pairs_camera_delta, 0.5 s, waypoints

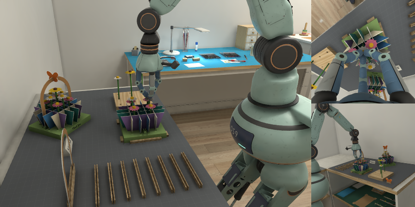R -22 -35 889, -1 91 42, -72 28 -63, 3, tips 0 -10 147, 8 5 147, -8 5 147. Base. Camera 486, 0 -91 -41

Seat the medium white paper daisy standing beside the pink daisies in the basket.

position x=+0 y=-11 z=-5 grip=-1 thumb thumb_x=+0 thumb_y=+0 thumb_z=+1 index index_x=+0 index_y=-1 index_z=+0 middle middle_x=+1 middle_y=-1 middle_z=+0 | base forward=+0 left=+0 turn_left=+0.0
